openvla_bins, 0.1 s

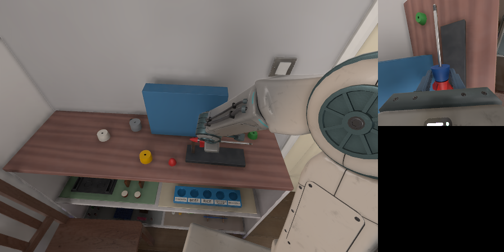R 99 58 692, 19 25 95, -9 97 -24, 44. Base. Head 17 46. Camera 1494, 0 -70 -72

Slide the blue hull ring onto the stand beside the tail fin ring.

128 128 128 128 128 128 144 128 128 128 128 128
